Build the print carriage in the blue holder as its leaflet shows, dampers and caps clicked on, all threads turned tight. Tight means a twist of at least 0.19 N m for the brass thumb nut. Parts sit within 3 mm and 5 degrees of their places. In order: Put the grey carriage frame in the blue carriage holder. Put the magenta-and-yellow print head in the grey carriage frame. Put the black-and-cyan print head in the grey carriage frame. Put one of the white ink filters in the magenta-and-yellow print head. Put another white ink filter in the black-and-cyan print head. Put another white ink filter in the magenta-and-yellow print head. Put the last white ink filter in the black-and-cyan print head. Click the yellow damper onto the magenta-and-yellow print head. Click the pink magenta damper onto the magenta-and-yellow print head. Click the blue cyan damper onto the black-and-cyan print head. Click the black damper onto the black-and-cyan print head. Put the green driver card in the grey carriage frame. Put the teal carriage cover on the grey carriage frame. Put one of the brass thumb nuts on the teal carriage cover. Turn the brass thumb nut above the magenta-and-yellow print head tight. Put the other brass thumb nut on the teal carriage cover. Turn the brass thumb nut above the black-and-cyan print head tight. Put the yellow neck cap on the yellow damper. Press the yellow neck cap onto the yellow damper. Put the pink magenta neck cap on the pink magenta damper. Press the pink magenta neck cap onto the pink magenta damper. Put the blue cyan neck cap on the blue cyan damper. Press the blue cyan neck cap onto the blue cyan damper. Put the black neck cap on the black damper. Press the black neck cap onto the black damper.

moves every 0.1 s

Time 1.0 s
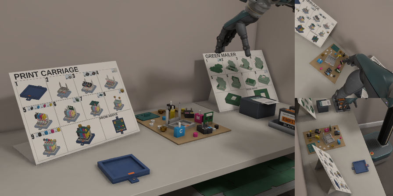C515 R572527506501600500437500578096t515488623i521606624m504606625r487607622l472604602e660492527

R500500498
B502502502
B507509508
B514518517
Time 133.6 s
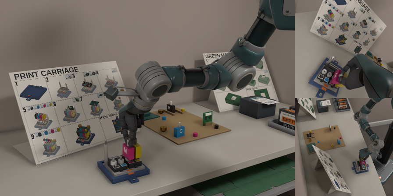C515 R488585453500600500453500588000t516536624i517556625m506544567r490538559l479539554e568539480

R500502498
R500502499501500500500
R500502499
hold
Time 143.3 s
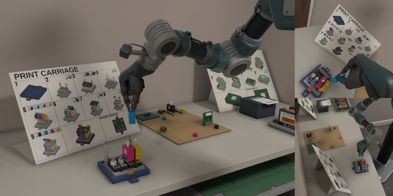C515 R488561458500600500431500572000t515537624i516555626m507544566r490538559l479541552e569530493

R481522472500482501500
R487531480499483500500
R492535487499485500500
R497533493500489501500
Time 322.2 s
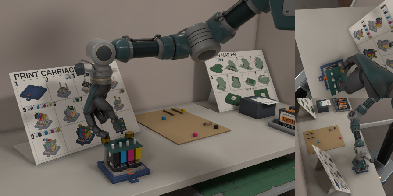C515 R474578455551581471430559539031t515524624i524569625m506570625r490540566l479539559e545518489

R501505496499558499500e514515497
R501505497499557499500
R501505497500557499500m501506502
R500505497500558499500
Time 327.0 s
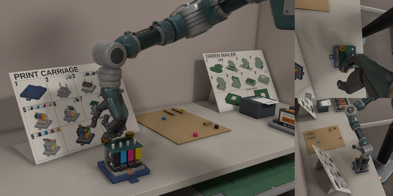C515 R468578457442580516577560479029t515524624i523568625m506568624r490540566l479539559e538501498

R501503500501555500500m500502501
R501503501500557500500i500503501e496509489
R502503501500558501500i500504501m500503502
R502502501500558501500m500504502
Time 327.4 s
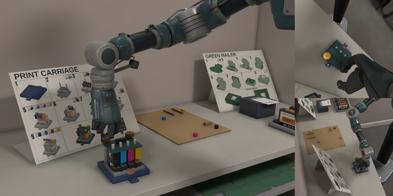C515 R470578459472580553538560429029t515524624i523567625m506567624r490540566l479539559e536505493

R502502501501558501500i501505501m500505502
R503503500501558500500i501506501
R503503499501558500500
R504503499501557500500i501506501m499505502
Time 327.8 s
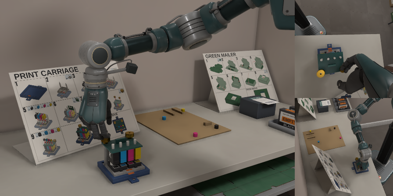C515 R472578459520580557474560424029t515524624i523568625m506568625r490540566l479539559e536509489

R504503499501557501500i501507501m499506502e504507499
R504503498501558500500
R503503498500558500500i501507501m500506502
R503504497500558500500m500506502
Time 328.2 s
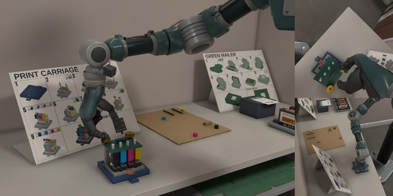C515 R474578458555580524426559467030t515524624i523568625m506569625r490540566l479539559e538512489

R503504497501558500500i502507501
R503504497501558499500i502508501m500507502
R503504497500557499500e512511501
R502504496500557499500
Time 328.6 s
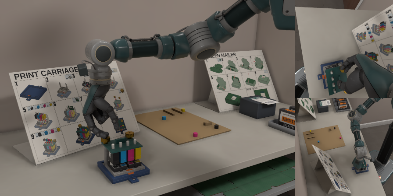C515 R474578455554580476426559532031t515524624i524569625m506569625r490540566l479539559e543517490

R501504497500558499500
R501505497500558499500
R501505497500557499500i501507501m501506502
R501505497500557499500
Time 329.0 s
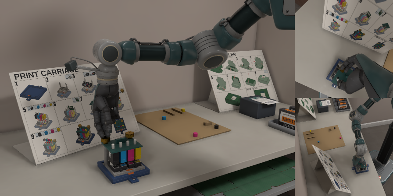C515 R472578453519580444472559576031t515524624i524570625m506570625r490540566l479539559e549523488

R500505498500558499500e512518489
R500505497499558499500e510517486
R500505497499558499500m500506503
R500506497499558499500
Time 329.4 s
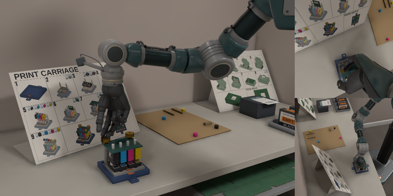C515 R469577454471580447537560571032t515524624i524570625m507570625r490540566l479539559e553530482

R500506498499558500500
R500506498499554500500e505516474
R501506497499535500500e502509483
hold
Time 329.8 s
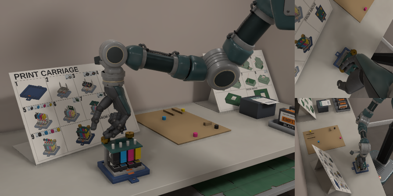C515 R468577455446580473571560537032t515524624i524570625m507570626r490540566l479539559e555536473

Ri500506501
R501506497m499506502
R501505497500501500500i500506501
R501501497
R501497496500498500500
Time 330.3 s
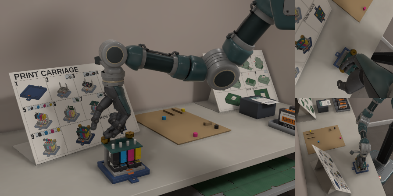C515 R468577455447580473571560537032t515524624i524571626m506570626r490540566l479539559e554536473

R501495496499479500500i500505501m500505501
R503495497499457500500i500502500
R503497499500446500500i500498500m500498499
R503498498500444500500i500495499m500495498e493481526
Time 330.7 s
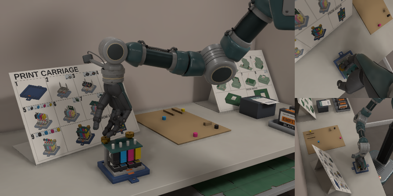C515 R469576453467580450543560567036t515524624i524575626m506575627r490540566l479539559e554532480

R502499498500444500500i500495499
R502499498500444500500
R503499499500444500500
R503499499500444500500
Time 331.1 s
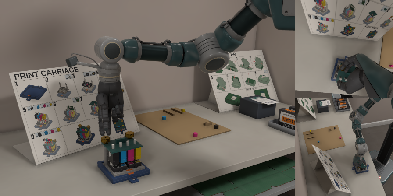C515 R472576453514580442481560578032t515523624i524570625m506570625r490540566l479539559e550524488

R503500500500445500500
R503499500500444500500e485482506
R502499500500444500500
R501499501500444500500
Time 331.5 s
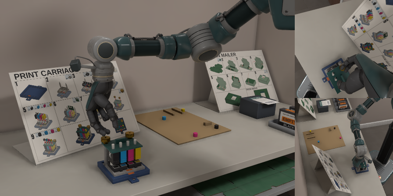C515 R474576455553580471430560539032t515523624i524570625m506570625r490540566l479539559e544517490

R501500501500444500500
R501499501500444500500
R501499501500444500500e488487500
R500499501500444500500
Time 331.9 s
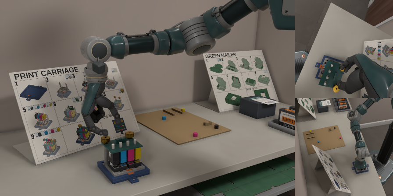C515 R475576457558580518424561476032t515523624i524570625m506570625r490540566l479539559e539512490

R499500501500444500500
R499500500500444500500
R499499500500444500500
R499500500498447501500
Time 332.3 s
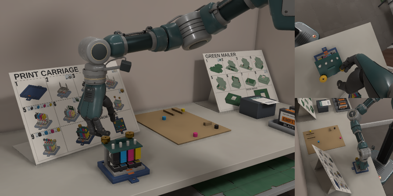C515 R473576459526580555466561428032t515523624i524570625m506570625r490540566l479539559e537509490

R499501499488463502500
R500502498477480502500
R500503498471489501500
R500505498470491500500
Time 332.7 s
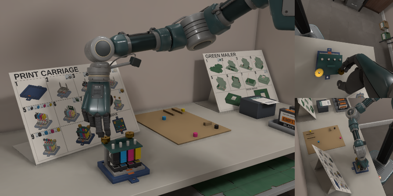C515 R472577458503593536496536407032t515523624i524570625m506570625r490540566l479539559e542510494

R500505497470491500500
R500505496472492501500
R500503497483495501500
R500501498494498501500
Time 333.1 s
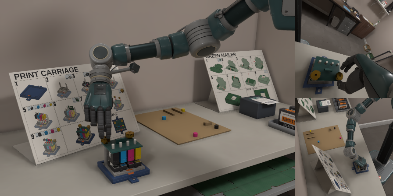C515 R471579456500600500506500400032t515523624i524570625m506570625r490540566l479539559e545515493

hold
hold
R501504499e496497500
R501508499501499499500e495498497
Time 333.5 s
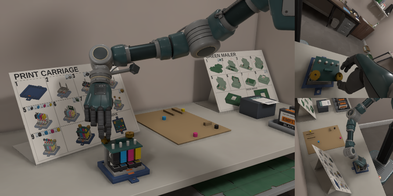C515 R471580456499600499507499400032t515523624i524570625m506570625r490540566l479539559e544515493

R501509499
R501508498
R501506498
R500504499
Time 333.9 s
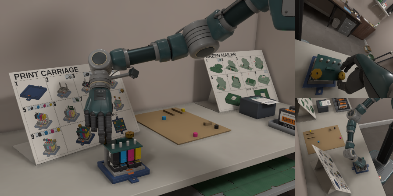C515 R471584456500600500508500400032t515523624i524570625m506570625r490540566l479539559e543516492

hold
hold
R501499498
hold
